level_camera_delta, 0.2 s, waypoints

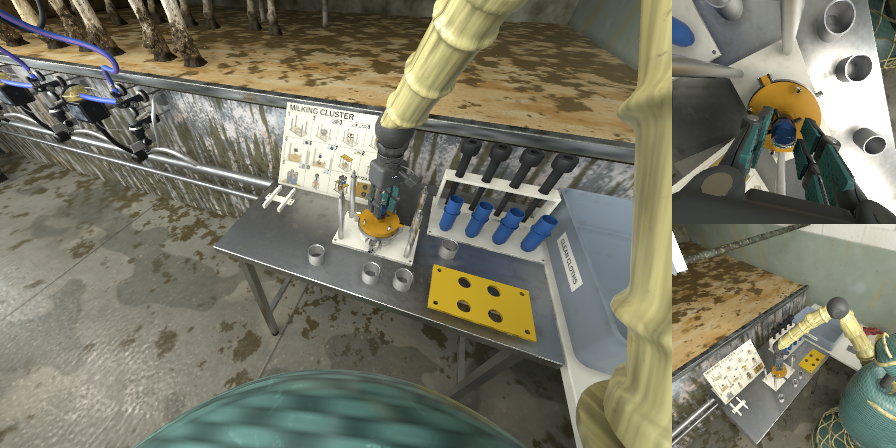R 131 488 550, 0 100 0, -88 0 -48, 39. Camera 623, 0 71 70, 100 0 0

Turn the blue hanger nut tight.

R501499500499450499500
